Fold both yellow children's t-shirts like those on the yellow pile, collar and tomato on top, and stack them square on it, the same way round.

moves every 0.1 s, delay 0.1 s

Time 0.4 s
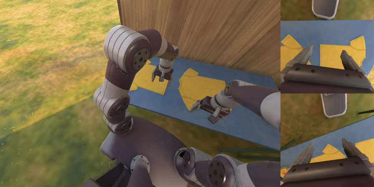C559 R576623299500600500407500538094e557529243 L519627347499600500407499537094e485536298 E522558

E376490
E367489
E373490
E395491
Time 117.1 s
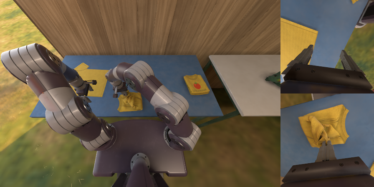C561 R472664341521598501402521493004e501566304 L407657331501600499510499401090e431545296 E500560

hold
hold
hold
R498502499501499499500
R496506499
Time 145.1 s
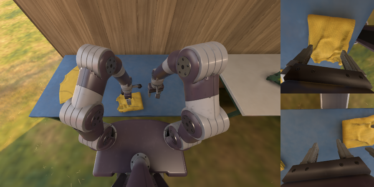C561 R527654334500600500402500482059e539541294 L482669334499600500510500401093e473550304 E500560

L539504504500499499500
L530505503500499499500
L520507502
L510512501
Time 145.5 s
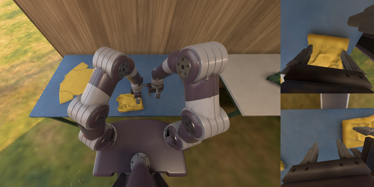C561 R527654334500600500402500482059e538541294 L497671336499600500512500401093e481554305 E500560

L503517500
L500519500
L499520499
L499512498
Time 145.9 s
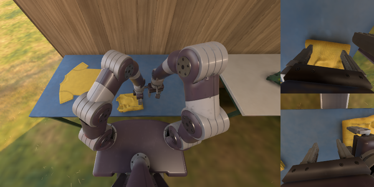C561 R527654334500600500402500482059e539541294 L498678336499600500511500401093e483560309 E500560

L500503499
hold
hold
hold
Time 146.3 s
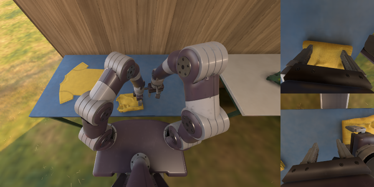C561 R527654334500600500402500482059e539541294 L499680336500600500511500401093e484560310 E500560

L499502500
L499504500
L500505499
L500505499
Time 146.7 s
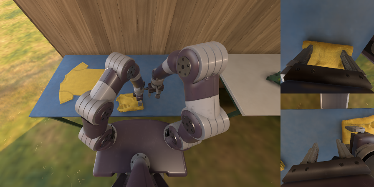C561 R527654334500600500402500482059e539541294 L498682337500600500512500401093e484562311 E500560

L500505499
L499505499
L499505499
L500505499
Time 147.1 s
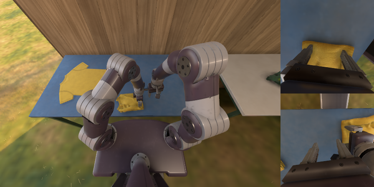C561 R527654334500600500402500482059e539541294 L498684337500600500512500401093e485563312 E500560

L500506499
L500499499
hold
hold
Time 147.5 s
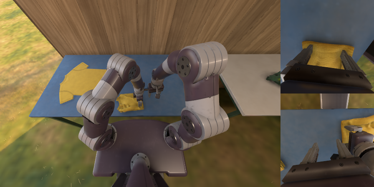C561 R527654334500600500402500482059e539541294 L499684337500600500512500401093e485563312 E500560

hold
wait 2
L499493499
L499484499
L498479499
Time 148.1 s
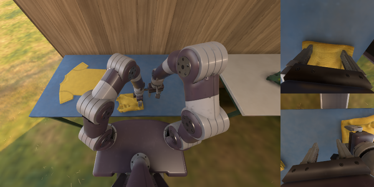C561 R527654334500600500402500482059e539541294 L498682336500600500512500401093e484561310 E500560

L497478498
L496482499500501500500
L493488498
L485493497500501500500
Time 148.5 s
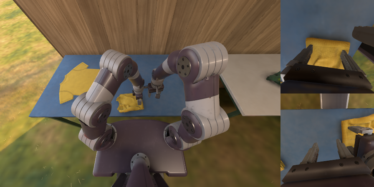C561 R527654334500600500402500482059e539541294 L497674336500600500511500401093e481555307 E500560

L475496496500501500500
L468497495500501500500
L466497494500501500500
L472498495500502501500
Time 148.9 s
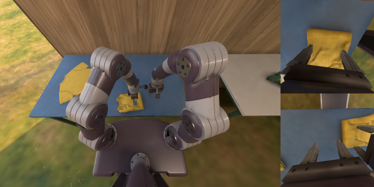C561 R527654334500600500402500482059e539541294 L484672334501600500509500400093e473552306 E500560

L480500496
L490505498
L496511499
L499515499
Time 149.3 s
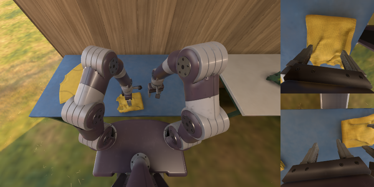C561 R527654334500600500402500482059e539541294 L479674334500600500508500400093e471553308 E500560

L500516499
L501510499
hold
L500499499
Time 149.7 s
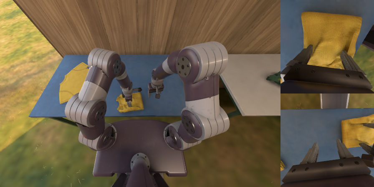C561 R527654334500600500402500482059e539541294 L479679333500600500508500400093e472557310 E500560

hold
hold
L500502499
L500504499
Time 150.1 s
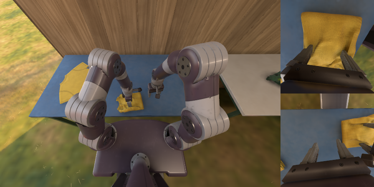C561 R527654334500600500402500482059e539541294 L479680333500600500508500400093e472557311 E500560

L500505499
L500505499
L500505500
L500505500
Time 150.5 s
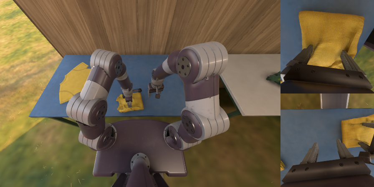C561 R527654334500600500402500482059e539541294 L479682333500600500508500400093e472559312 E500560

L500505499
L499505499
L499505499
L500505499
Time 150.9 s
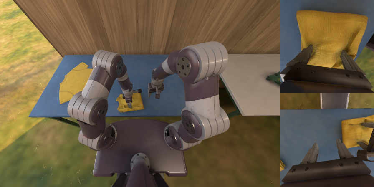C561 R527654334500600500402500482059e539541294 L479684333500600500508500400093e473561313 E500560

L500499499
hold
hold
hold
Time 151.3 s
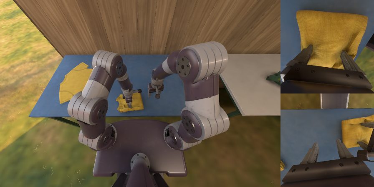C561 R527654334500600500402500482059e539541294 L479684333500600500508500400093e473561313 E500560

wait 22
L500501499
L500501499500502500500
L500501499500507500500
L500500499500512500500
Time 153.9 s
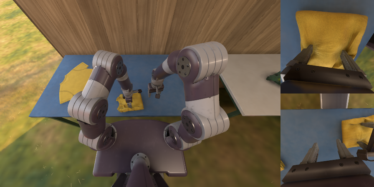C561 R527654334500600500402500482059e539541294 L479684333500600500503500400093e473561313 E500560

L499500499500515500500
L499501499500516500500
L500501499500516500500
L500501499501516500500
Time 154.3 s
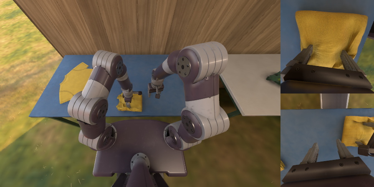C561 R527654334500600500402500482059e539541294 L479684334500600500481500402093e473561313 E500560

L500501499501516500500
L500500499500516500500
L500500499500516500500
L499501499500516500500
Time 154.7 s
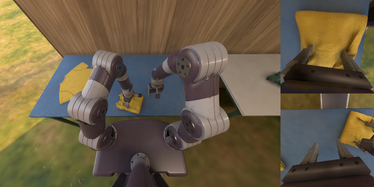C561 R527654334500600500402500482059e539541294 L479684334500600500458500409093e472561313 E500560

L499501499500516500500
L500501499500516500500
L500501498500516500500
L500501498500516500500
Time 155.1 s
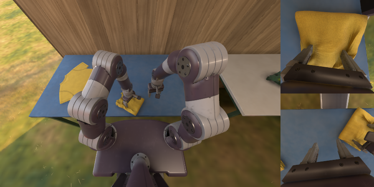C561 R527654334500600500402500482059e539541294 L479684334500600500438500421093e472561313 E500560

L499501499500516500500
L499501499500516500500
L500501499501516500500
L500500499501516500500
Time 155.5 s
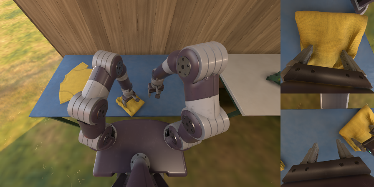C561 R527654334500600500402500482059e539541294 L479684334500600500420501440093e472561313 E500560

L500501499500516500500
L500501499500516500500
L499501499500516500500
L499501499500516500500
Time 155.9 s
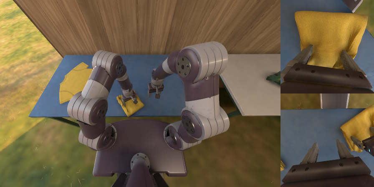C561 R527654334500600500402500482059e539541294 L479684334500600500410500457093e472561313 E500560

L500501499500516500500
L500501499500516500500
L500501498500516500500
L500500498501516500500
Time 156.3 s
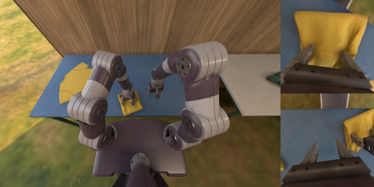C561 R527654334500600500402500482059e539541294 L479684333500600500402500482093e472561313 E500560

L500501499501516500500
L500501499500515500500
L500501499500509500500
hold
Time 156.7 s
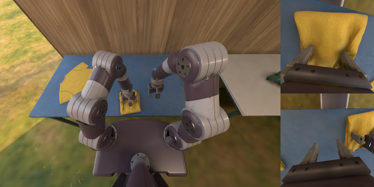C561 R527654334500600500402500482059e539541294 L479684333500600500400500498093e472561313 E500560

L500501499500501500500
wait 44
L499500498
L499500495500501500500
L500501492
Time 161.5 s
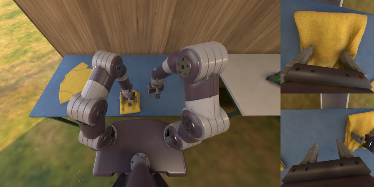C561 R527654334500600500402500482059e539541294 L479684332500600500400500500093e472561313 E500560

L500501489500501500500
L500500487500501500500
L499501486500501500500
L499501485500501500500
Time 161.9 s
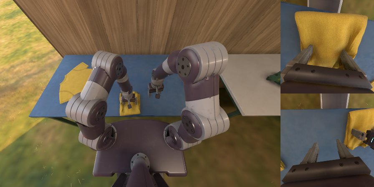C561 R527654334500600500402500482059e539541294 L479684328500600501400500501093e473560311 E500560

L500500485
L500501485499501500500
L499501485499502500500
L499500485
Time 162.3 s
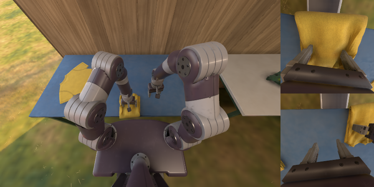C561 R527654334500600500402500482059e539541294 L479684323500600500400500503093e474559309 E500560

L500501486500501500500
L500501487
L499500489500501500500
L499501491
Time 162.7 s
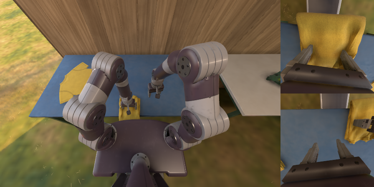C561 R527654334500600500402500482059e539541294 L479684318500600501400500505093e475558307 E500560

hold
hold
hold
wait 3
L500491499
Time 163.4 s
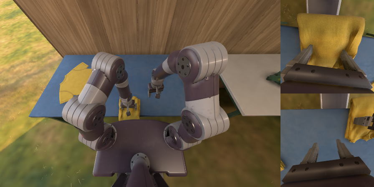C561 R527654334500600500402500482059e539541294 L479684317500600501400500505093e475558307 E500560

L500483499
L500477498499499500500
L500475499
L500474500
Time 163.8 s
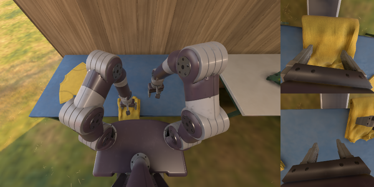C561 R527654334500600500402500482059e539541294 L479677317500600500400500504093e472551301 E500560

L499473500500499501500
L494473501
L489474504500499500494
L481475507499499500500
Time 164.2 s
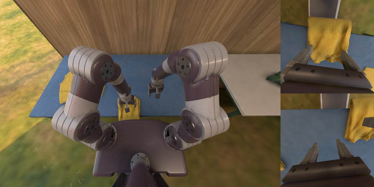C561 R527654334500600500402500482059e539541294 L476664318500600500400500503087e467543293 E500560

L475476511499499500496
L470477513500498500500
L467478514500498501496
L466479514
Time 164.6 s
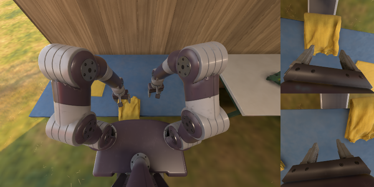C561 R527654334500600500402500482059e539541294 L466655323501600500400501501079e459538287 E500560

L468480514500499501494
L470482513
L472484513500500501495
L473486513
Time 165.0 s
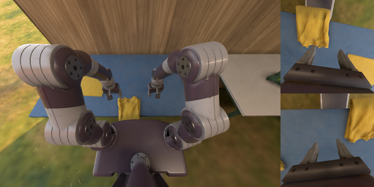C561 R527654334500600500402500482059e539541294 L451646329501600499400501500068e453536285 E500560

L475487512501500501496
L477488512
L478490511500500501496
L481492509
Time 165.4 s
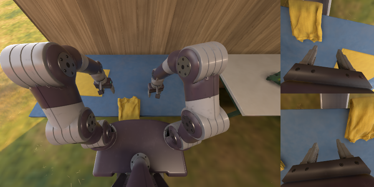C561 R527654334500600500402500482059e539541294 L442642334501600500400501500060e450536286 E500560

L484493508
L491496504
hold
hold
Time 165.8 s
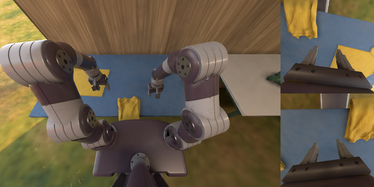C561 R527654334500600500402500482059e539541294 L437640337500600499400500500060e449536287 E500560

hold
hold
hold
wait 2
L501499499 B498501500
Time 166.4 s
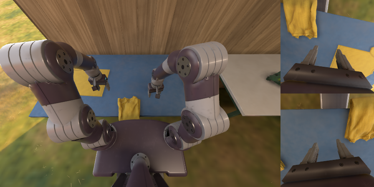C561 R527654334500600500402500482059e539541294 L437640337500600499400500500060e449536287 E500560

B494505500
B487511500
B479516500
B472521500
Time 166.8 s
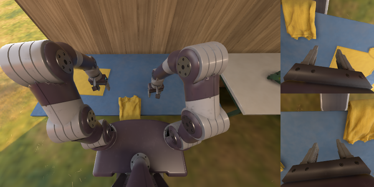C561 R526654333500600500402500482059e538541293 L437640336500600499400500500060e448536285 E500560

B466526500
B461531500
L499500500 B456535500
B452537500
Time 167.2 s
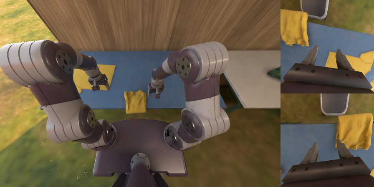C561 R527654334500600500402500482059e541541296 L437640336500600499400500500060e450536289 E500560

B449539500
B446541500
B445543500
B445543500
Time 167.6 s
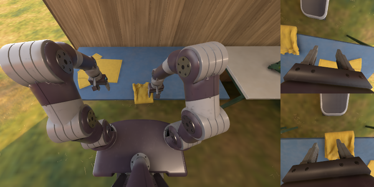C561 R527654334500600500402500482059e539541294 L437640337500600499400500500060e448536287 E500560

B446542500
B447541500
B450539500
B454536500
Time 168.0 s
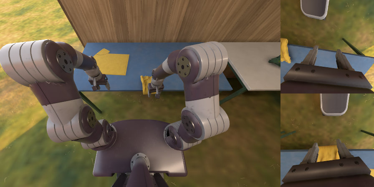C561 R527654335500600500402500482059e541541297 L437640337500600500400500500060e451536290 E500560

B458533500
B463529500
B469524500
B475519500
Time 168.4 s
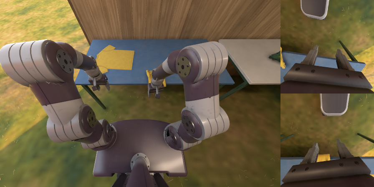C561 R527654335500600500402500482059e540541295 L437640337500600500400500500060e449536288 E500560

B482514500
B489509500
hold
hold
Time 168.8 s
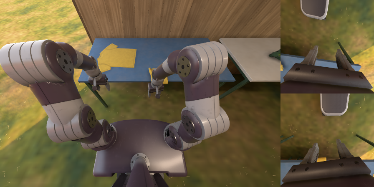C561 R527654335500600500402500482059e540541295 L437640337500600500400500500060e449536288 E500560

hold
hold
hold
R501499499500500500503
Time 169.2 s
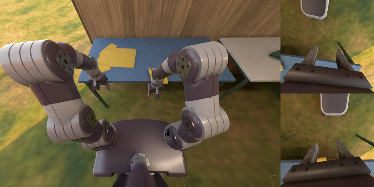C561 R527654334500600500402500482059e539541294 L437640337500600499400500500060e449536287 E500560

R511502506500503500500
R521504513500505500500
R525505516500506500500
R526505516501506500505
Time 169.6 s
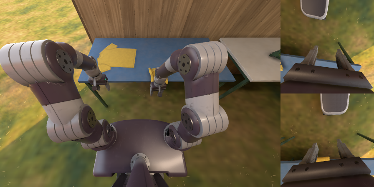C561 R534656339500600499401500488062e542543298 L437640337500600499400500500060e449536287 E500560

R526505515501506500500
R526505515501506499500
R526505516501506499500
R524505516502505500503
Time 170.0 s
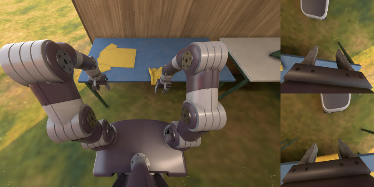C561 R545658346500600500400500497067e547546304 L437640337500600499400500500060e449536287 E500560

R515507513508503500500
R506509510515501499500
R501509508518500499500
R499508508519500499500
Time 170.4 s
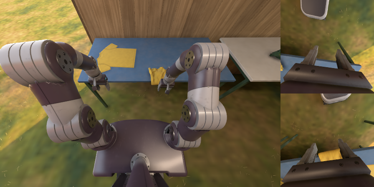C561 R549662352500598518400500500070e549547304 L437640337500600499400500500060e449536287 E500560

R499509509520500500500
R500509509520500500503
R501509509519500500500e500511506
R501509509519500500500e500513511
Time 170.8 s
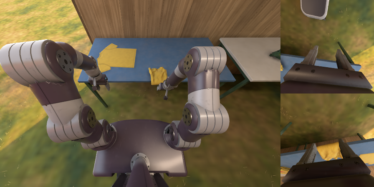C561 R549667356500590544400500500073e549551304 L437640337500600499400500500060e449536287 E500560

R500509509519500500500
R500508509519500500500
R500508508519500500500
R500509508519500500500
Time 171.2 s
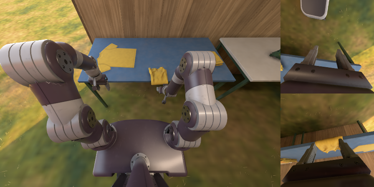C561 R549671360500574567400500500073e549560310 L437640337500600499400500500060e449536287 E500560

R500509509520500500500
R500508508519501500500
R500506505513504505500
R499503502508507511500
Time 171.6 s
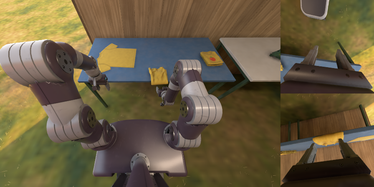C561 R549674364500556583400497503073e549573316 L437640337500600499400500500060e449536287 E500560

R500501501506509515500
R500501501505509515500
R500502502505509515500
R500502502505508515500
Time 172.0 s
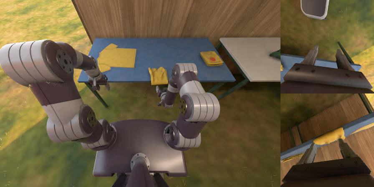C561 R549675365500549587405474515073e549578318 L437640337500600499400500500060e449536287 E500560

R500502501505508515500
R500501501505508515500
R500501501505508515500
R500502502505507515500
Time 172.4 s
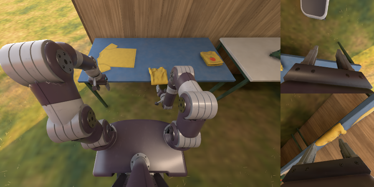C561 R549676366500543590416452523073e549583319 L437640337500600499400500500060e449536287 E500560

R500502502505507516500
R500501502505507516500
R500502501505506516500
R500502501505506515500
